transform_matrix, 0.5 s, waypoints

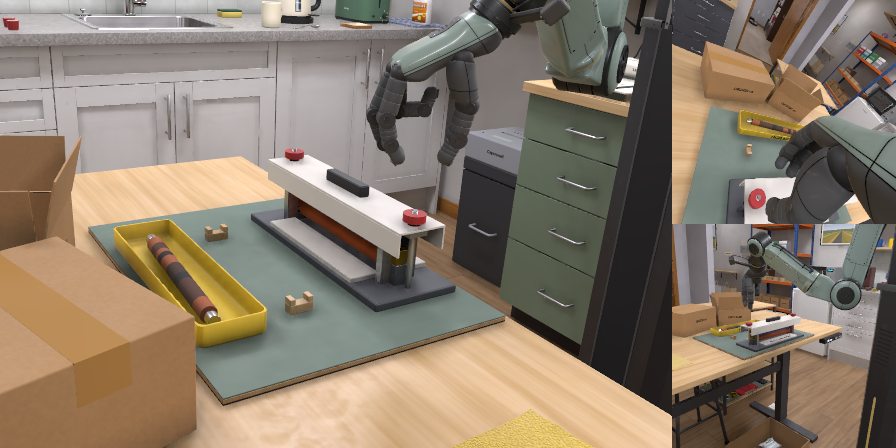R 453 280 201, 0 0 -100, 98 -21 0, 39, tips 19 27 148, 31 85 149, 8 85 150, -13 48 80. Base. Camera 714 1079 421, -19 -91 -36, -98 18 5
matrix: 0.206 0.978 0.002 0.453 0.979 -0.206 0.000 0.280 0.001 0.002 -1.000 0.201; gripper: 0.039; thumb: 0.019 0.027 0.148; index: 0.031 0.085 0.149; middle: 0.008 0.085 0.150; ring: -0.013 0.048 0.080
base: 0.000 0.000 0.000

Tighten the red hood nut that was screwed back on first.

done
